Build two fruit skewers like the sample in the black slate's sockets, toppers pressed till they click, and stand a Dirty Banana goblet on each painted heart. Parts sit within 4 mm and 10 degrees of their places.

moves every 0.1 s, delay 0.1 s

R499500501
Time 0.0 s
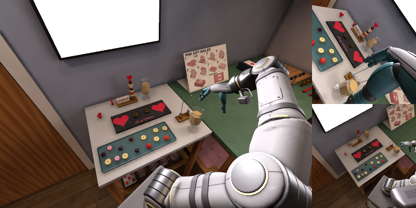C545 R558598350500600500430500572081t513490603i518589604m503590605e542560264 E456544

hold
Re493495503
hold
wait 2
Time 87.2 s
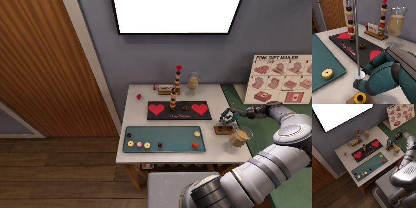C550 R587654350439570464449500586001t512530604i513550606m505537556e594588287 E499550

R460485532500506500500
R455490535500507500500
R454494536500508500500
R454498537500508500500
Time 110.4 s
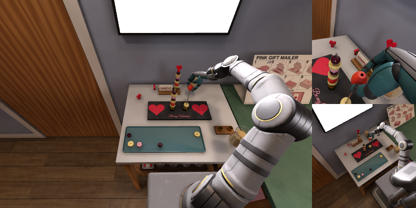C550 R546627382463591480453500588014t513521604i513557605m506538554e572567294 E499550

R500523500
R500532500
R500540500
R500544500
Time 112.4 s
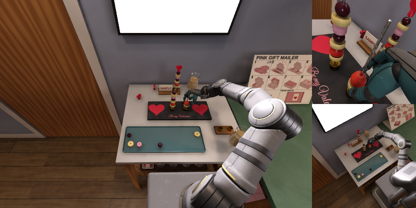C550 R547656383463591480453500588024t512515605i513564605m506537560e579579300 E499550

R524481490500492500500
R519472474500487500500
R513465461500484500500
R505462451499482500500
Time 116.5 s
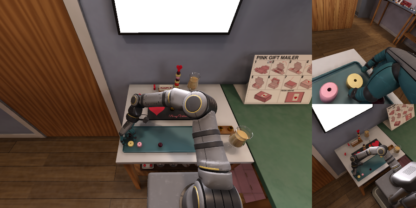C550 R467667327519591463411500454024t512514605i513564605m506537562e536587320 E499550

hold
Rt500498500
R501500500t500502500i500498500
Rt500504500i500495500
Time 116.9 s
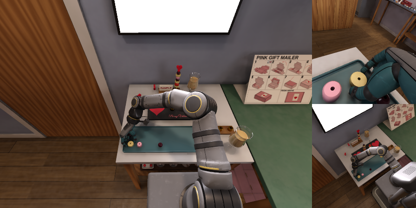C550 R467669326519591463411500454021t513516604i513563605m506537563e536588320 E499550

Rt500505500
Ri500495500
Rt500504500i500495500
Rt500503499i501497499m500500499
Rt500507498i501493498m500500497
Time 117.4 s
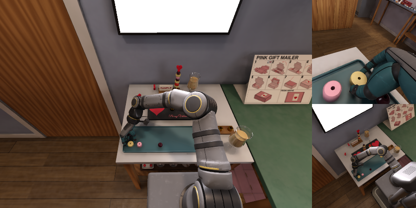C550 R467669326519591463411500454015t513520605i513558606m506537563e536588320 E499550

Ri501494498
Rt500505499i500495499m500500497
Ri500496500m500500497
Rt500504500
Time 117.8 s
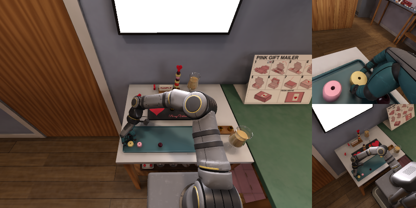C550 R467669326519591463411500454015t513520604i513557605m506537559e536588320 E499550

hold
hold
hold
R503488501500501500500
R505476503500502500500
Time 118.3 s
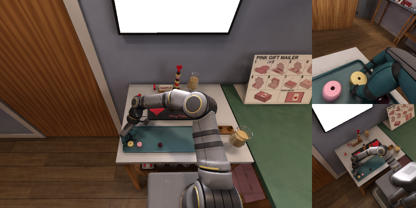C550 R467669326519591463411500454015t513520605i513557606m506537558e536588320 E499550

R509470506500505500500
R514471510500509500500
R522472516500515500500
R531471521500519500500
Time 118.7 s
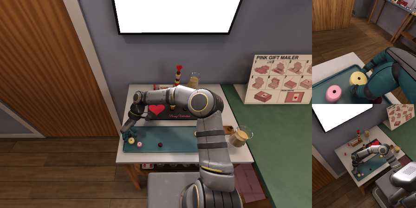C550 R469661328517591462409500459015t513520605i513558606m506537558e539582318 E499550

R537469525499522500500
R541469528499523500500
R544469530499523500500
R546469531500523500500
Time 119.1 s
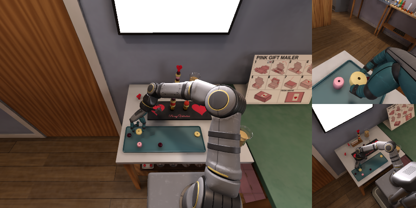C550 R480650336507591459402500482015t513520605i513558606m506537558e550573312 E499550

R545470531500522500500
R544473530500522500500
R541476528499522500500
R539479526499523500500
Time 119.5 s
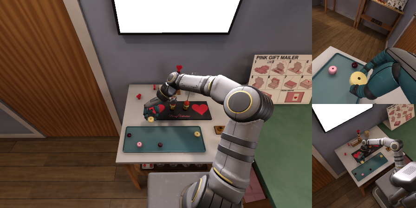C550 R495644345497591459400500506015t513520605i513558606m506537558e561570304 E499550

R537480525500523500500
R538481526500523500500
R540482527500523500500
R542482528500523500500
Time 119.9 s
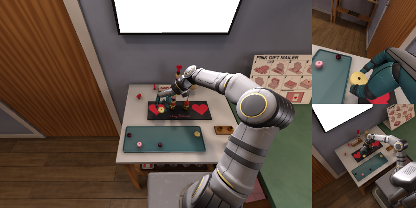C550 R510636356485591461407500536015t513520605i513558606m506537558e565566298 E499550

R543482529500523500500
R544482530500523500500
R544482530500523500500
R544482530500524500500
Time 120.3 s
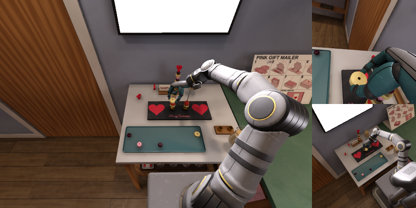C550 R524629366474591467420500560015t513520605i513558606m506537558e567565294 E499550

R543482530500523500500
R541483528500522500500
R535487523500519500500
R526492517500516500500
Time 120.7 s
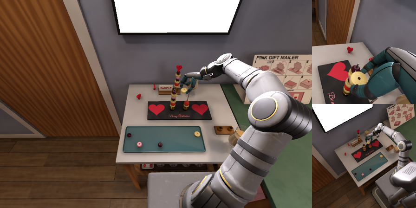C550 R537624376467591474437500578015t513520605i513558606m506537558e569565294 E499550

R517501511500510500500
R510508507
R505509504500502500500
R502506502
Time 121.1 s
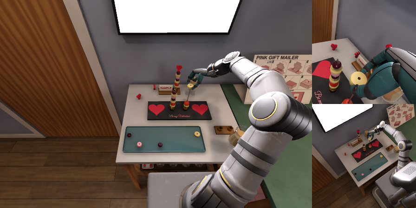C550 R546622382462590480452500588015t513520605i513558606m506537558e570566294 E499550

hold
hold
hold
R500501500
R500502500500500499500
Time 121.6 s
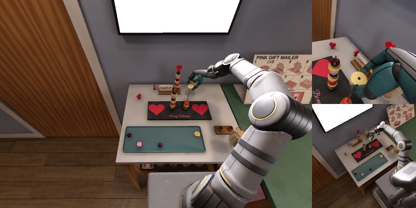C550 R546624383462590480453500588015t513520605i513558606m506537558e570566294 E499550

R500504500
R500505500
R500507500
R500509500
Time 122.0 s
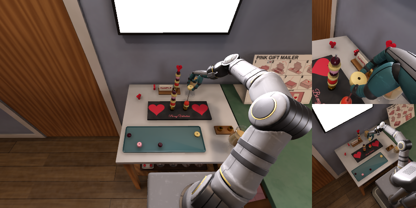C550 R546625382463591480453500588015t513520605i513558606m506537558e570566294 E499550

R500513500
R501517500
R501526500
R501535501e512512506
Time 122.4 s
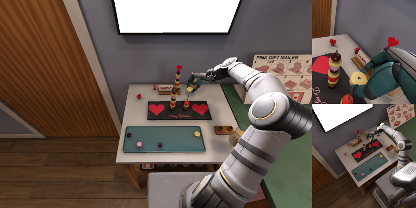C550 R546629382463591480453500588015t513520605i513558606m506537558e571567295 E499550

R500541501
R500541500
R500534500
R500525500t500503499i501497499
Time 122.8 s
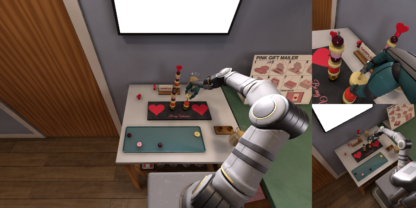C550 R546643383463591480453500588015t513520605i513558606m506537558e575572298 E499550

R500516500t500501500i500499500
R500509500t500499500i500501500
Rt500499500i500501500
Rt500498500i500502500
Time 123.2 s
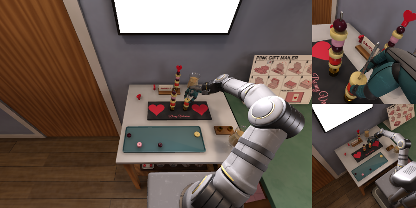C550 R546650383463591480453500588016t513519605i513558606m506537558e576575299 E499550

Rt500497500i500503500
Rt500494500i500506500m500500501
Rt500496500m500500503
Rm500500504
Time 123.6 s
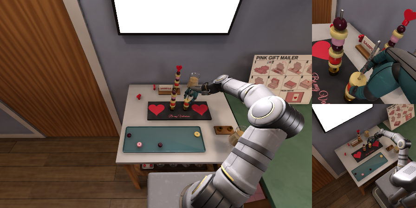C550 R546650383463591480453500588021t513516605i513562606m506537558e576575299 E499550

R502499500
R511499502
R521498504
R528499494500497501500m500500501
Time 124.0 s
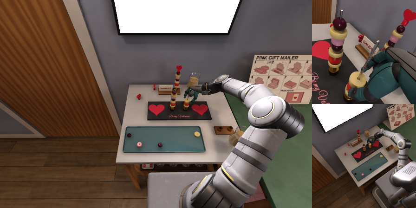C550 R547650383463591480453500588025t513514605i513565606m506537561e576575299 E499550

R527500479500493501500t500502500i500498500
R516502461500490500500t500506499i500495499
R501504448500489500500t500502500i500498500
R481506445500487500500
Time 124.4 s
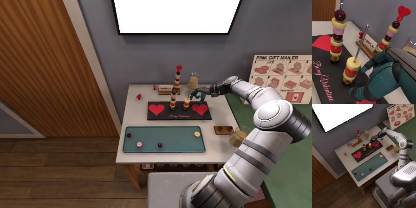C550 R556650377464591478447500585022t513515605i513563606m506537562e580576296 E499550

R463508448500486500500i500501500
R451508454500485500500
R446508456499486500500
R444508457499486500500
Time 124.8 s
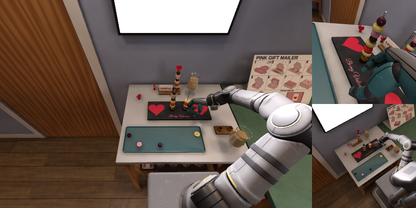C549 R546653359468591474435499576021t513516605i513563605m506537562e580569288 E499550

R444508457499487500500
R444508458500487500500
R445508458500487500500
R450510461500488501500
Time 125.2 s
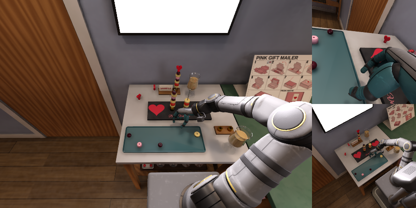C550 R527656344473591468424500565021t513516605i513563605m506537562e576564285 E499550

R456513465499490501500
R468517473499493501500
R479519480
R490515489
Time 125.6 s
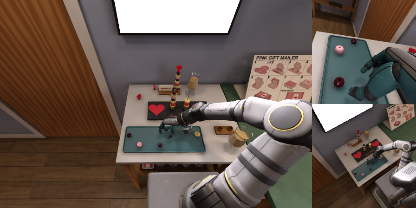C549 R512660331477591465416500554021t513516605i513563605m506537562e574564287 E499550

hold
hold
hold
hold
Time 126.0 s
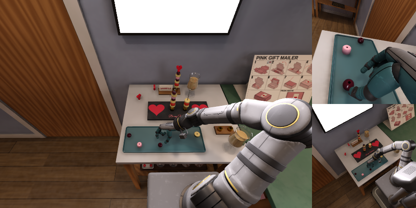C550 R509664328477591464415499553021t513516605i513563605m506537562e575566289 E499550

R499506498500499499500
R497513496
R496518494
R496518494t500503500i500497500
R497514494
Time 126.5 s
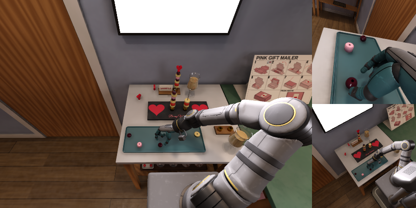C549 R508667327478591464415500553021t513516605i513563605m506537562e576568292 E499550

R498511496t500508499i500493499m500500498
R499506498t500501500i500499500m499500500
Rt500505499i500496499m500500499
Rt500498500i500501500m500500501
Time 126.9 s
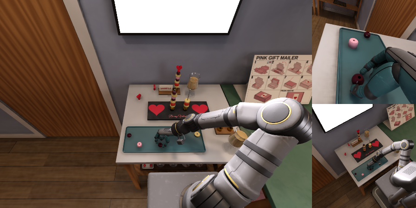C549 R507672325478591464415500553014t513521604i513558605m506537561e577571294 E499550

Rt500502500i500499500
Rt500503501i500497501
Rt500504500
Rt500505500i500496500
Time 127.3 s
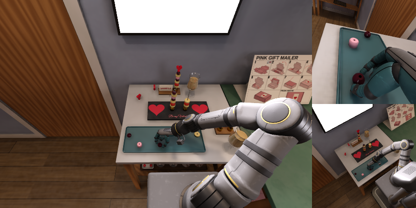C550 R507672325478591464415500553013t513522604i513557605m506537562e577571294 E499550

Rt500503499
Rt500506498i501494498m500500498
Rt500507498i501493498m500500497
Rt500508498i501492498
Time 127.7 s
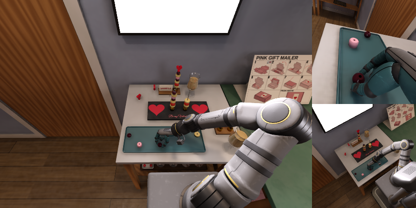C550 R507672325478591464415500553011t513523605i513556606m506537562e577571294 E499550

Rm500500497
Rm500500497
hold
hold
R502488501m500500497
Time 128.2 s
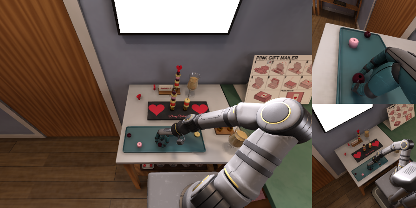C550 R507672325478591464415500553010t513524604i513555605m506537557e577571294 E499550

R504476504500501500500
R509469509500505500500
R515469515500509500500
R525469523500513500500
